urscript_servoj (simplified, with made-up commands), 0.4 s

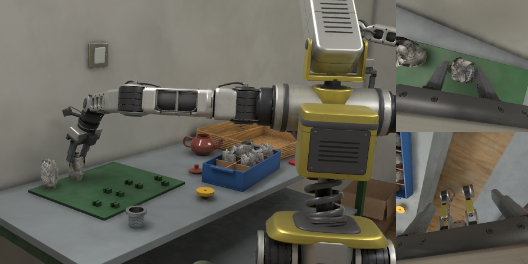R joints 125 36 -95 102 -59 99 -113, 384 -125 339, 0 0 -100, 0 -100 0, 110. L joints 77 93 -94 60 -95 54 34, 319 771 92, 20 37 -91, 88 -47 0, 52. Torso joints 378. Base. Camera -1279 243 619, 96 7 -25, 8 -100 4
right: servoj([2.1768, 0.6235, -1.6661, 1.7835, -1.0344, 1.7213, -1.9643])
right: rq_move(0)
left: servoj([1.3454, 1.6152, -1.6399, 1.0403, -1.6536, 0.9431, 0.5906])
left: rq_move(135)
set_torso([0.378])
set_base([0.000, 0.000, 0.0000])

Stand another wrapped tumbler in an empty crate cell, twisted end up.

right: servoj([2.1769, 0.6251, -1.6660, 1.7847, -1.0344, 1.7212, -1.9645])
left: servoj([1.3799, 1.6403, -1.5749, 1.0738, -1.7054, 1.0287, 0.5899])
left: rq_move(149)
set_base([0.000, 0.000, 0.0003])
